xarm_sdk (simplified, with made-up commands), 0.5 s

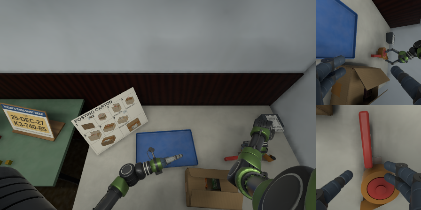R 382 -544 106, 0 0 -100, 99 12 0, 54, tips 0 -36 145, 12 35 146, -12 35 147. L 320 -81 228, 39 -75 -53, 1 -58 82, 79, tips 0 49 146, 12 -48 146, -12 -47 147. Base. Head 0 55. Camera 104 -1 1020, 57 0 -82, 0 -100 0
right.set_servo_cartesian([382.2, -544.1, 106.4, 179.8, -0.2, 96.9])
right.set_gripper_position(366)
right.move_thumb(0.0, -36.1, 145.2)
right.move_index(11.5, 35.2, 146.4)
right.move_middle(-11.5, 35.2, 146.5)
left.set_servo_cartesian([320.2, -80.9, 228.4, 123.2, -12.6, 19.7])
left.set_gripper_position(535)
left.move_thumb(0.0, 48.7, 145.5)
left.move_index(11.5, -48.1, 146.4)
left.move_middle(-11.5, -47.4, 146.8)
base.move(0.0, 0.0, 0.0)
head.move(0.1, 55.0)

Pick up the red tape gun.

right.set_servo_cartesian([381.5, -543.3, 47.9, 179.9, -0.2, 96.4])
right.set_gripper_position(268)
right.move_thumb(0.0, -28.0, 145.3)
right.move_index(11.5, 27.2, 146.4)
right.move_middle(-11.5, 27.2, 146.6)
left.set_servo_cartesian([320.5, -81.0, 228.3, 123.1, -12.7, 19.7])
left.set_gripper_position(536)
left.move_thumb(0.0, 49.4, 144.8)
left.move_index(11.5, -48.2, 146.3)
left.move_middle(-11.5, -48.4, 146.2)
base.move(0.2, 0.1, 0.0)
